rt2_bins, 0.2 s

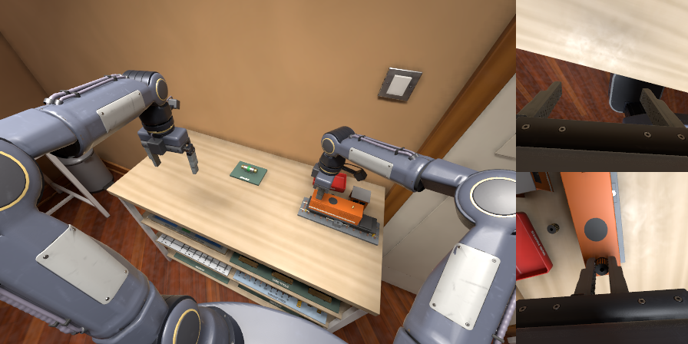R 537 -78 112, 0 0 -100, -96 27 0, 16. L 409 354 264, 0 0 -100, 0 -100 0, 110. Base. Camera 51 20 683, 67 17 -72, 25 -97 0

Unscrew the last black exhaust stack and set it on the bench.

0 128 128 128 129 128 216 234 128 128 128 128 128 128 0 128 128 128
